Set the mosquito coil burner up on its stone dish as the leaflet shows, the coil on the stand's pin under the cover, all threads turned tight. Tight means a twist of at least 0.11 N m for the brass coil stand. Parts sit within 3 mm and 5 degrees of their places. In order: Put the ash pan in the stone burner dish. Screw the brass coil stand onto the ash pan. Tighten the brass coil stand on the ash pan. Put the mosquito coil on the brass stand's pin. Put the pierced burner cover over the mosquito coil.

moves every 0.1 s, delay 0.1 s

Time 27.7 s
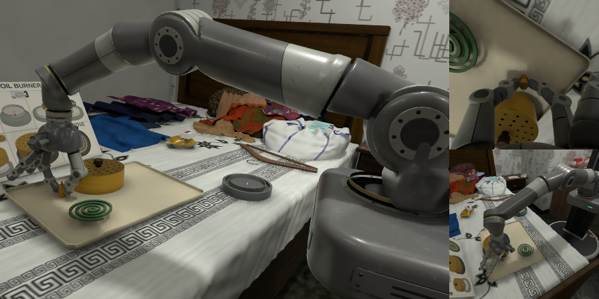C517 R404597439500600500402500520013t500480676i530623659m500516678r470623659e485498391

R502485500t500511496i500492506m500483493r500492506
R510478500500497501500i500492505r500492506
R525477500500493500500i500492505r500492505e511456492
R536477501500490500500i500492505r500492505e516449492
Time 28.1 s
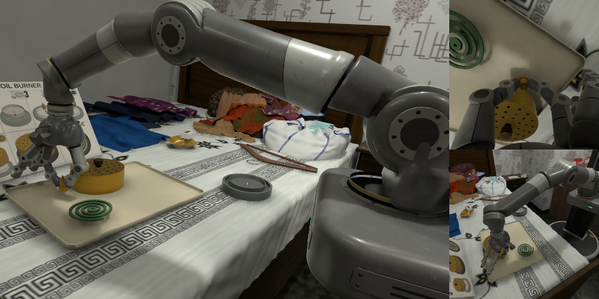C517 R406592439500600500402499518011t500481675i530612667m500515678r470613667e486491390

R544480502499487500500i500492505r500492505
R552484505499485499500i500492505r500492505
R556488507500483499500i500491504r500492504
R558490509500482499500
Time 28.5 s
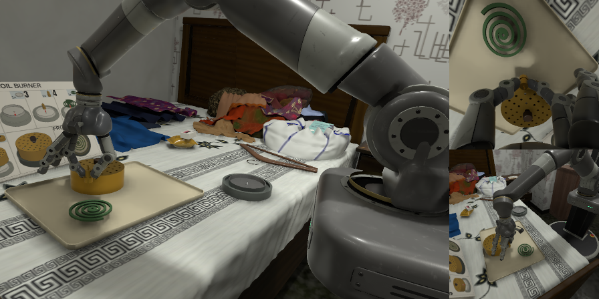C517 R425583440499600500400499499011t500481675i530602673m500515678r470603673e496468388

R559491512500482499500i500495502r500496502
R559493516500481499500r500497501
R558495518500481499500
R558496520499482499500
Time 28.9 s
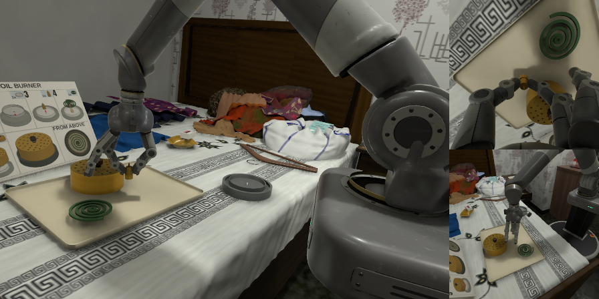C517 R451580443499600500404499471011t500481675i530595676m500515678r470596676e512452391

R557497522499482499500
R556498525500482499500
R554499528500482499500
R553500529500482499500
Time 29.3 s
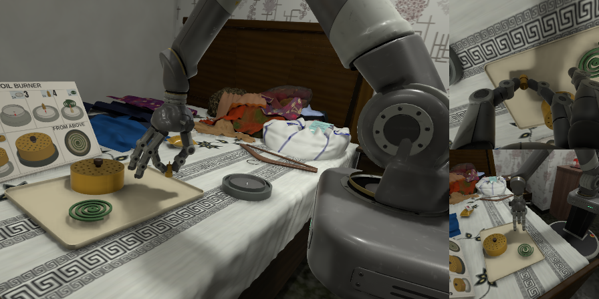C517 R477578452499600500417499445011t500481675i530595676m500515678r470595676e526444396

R553501530500483499500
R552501531500484500500
R551502533500484500500e523500517
R550504534500484499500
